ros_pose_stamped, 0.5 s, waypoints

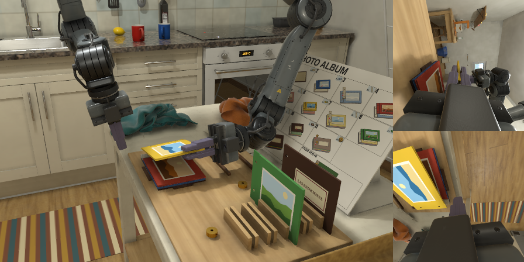R 308 -39 907, -6 20 -98, 33 -92 -21, 0. L 368 127 911, 46 -89 -2, -23 -14 96, 9. Base. Camera 1111 114 1283, -92 4 -40, 4 100 1
right_pose: {position: {x: 0.3079, y: -0.0390, z: 0.9068}, orientation: {x: -0.980, y: -0.168, z: 0.015, w: 0.102}}
right_gripper: {position: 0.0000}
left_pose: {position: {x: 0.3684, y: 0.1267, z: 0.9107}, orientation: {x: 0.709, y: 0.075, z: 0.256, w: 0.653}}
left_gripper: {position: 0.0087}
base: {forward: 0.0000, left: 0.0000, turn_left: 0.000}

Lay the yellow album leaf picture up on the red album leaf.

right_pose: {position: {x: 0.3078, y: -0.0390, z: 0.9068}, orientation: {x: -0.980, y: -0.168, z: 0.015, w: 0.102}}
left_pose: {position: {x: 0.3675, y: 0.1269, z: 0.9029}, orientation: {x: 0.709, y: 0.076, z: 0.256, w: 0.653}}
left_gripper: {position: 0.0487}
base: {forward: 0.0001, left: -0.0002, turn_left: 0.000}
